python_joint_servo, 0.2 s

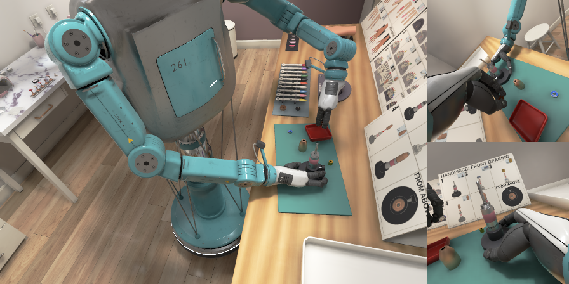R joints 25 4 -60 59 38 1 49, 439 127 21, 1 86 -51, 99 4 10, 67, tips 17 14 125, 22 91 128, 5 101 126. L joints 14 51 -24 105 76 -62 -44, 396 263 104, 0 -1 -100, -44 90 -1, 6, tips 15 -34 124, 24 -54 125, 6 -58 125. Torso joints 402. Base. Camera 663 -383 719, -56 42 -71, 70 70 -14
right.servo_j([0.434, 0.067, -1.051, 1.034, 0.670, 0.019, 0.857])
right.gripper.move(0.067)
right.move_thumb(0.017, 0.014, 0.125)
right.move_index(0.022, 0.091, 0.128)
right.move_middle(0.005, 0.101, 0.126)
left.servo_j([0.247, 0.898, -0.424, 1.825, 1.323, -1.080, -0.768])
left.gripper.move(0.006)
left.move_thumb(0.015, -0.034, 0.124)
left.move_index(0.024, -0.054, 0.125)
left.move_middle(0.006, -0.058, 0.125)
torso.move(0.402)
base.move(0.000, 0.000, 0.000)

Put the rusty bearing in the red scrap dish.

right.servo_j([0.436, 0.067, -1.050, 1.034, 0.675, 0.005, 0.861])
right.gripper.move(0.052)
right.move_thumb(0.020, 0.043, 0.118)
right.move_index(0.018, 0.082, 0.128)
right.move_middle(0.007, 0.079, 0.125)
left.servo_j([0.162, 0.921, -0.398, 1.736, 1.386, -1.010, -0.917])
left.gripper.move(0.000)
left.move_thumb(0.016, -0.045, 0.121)
left.move_index(0.023, -0.050, 0.124)
left.move_middle(0.006, -0.052, 0.123)
